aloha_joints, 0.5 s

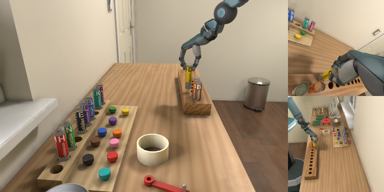R joints 11 16 131 -4 0, 521 -77 161, 0 0 -100, 98 -20 0, 19, tips 16 31 124, 24 64 125, 6 65 125. Torso joints 687. Base. Camera 257 750 394, 46 -80 -39, -87 -50 -1
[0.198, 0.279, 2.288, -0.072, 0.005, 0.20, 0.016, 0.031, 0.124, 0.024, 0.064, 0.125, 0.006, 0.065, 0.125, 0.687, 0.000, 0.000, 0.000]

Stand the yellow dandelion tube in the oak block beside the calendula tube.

[0.255, 0.264, 2.337, -0.101, -0.003, 0.04, 0.017, 0.047, 0.119, 0.022, 0.055, 0.122, 0.006, 0.057, 0.122, 0.687, 0.000, 0.000, 0.000]
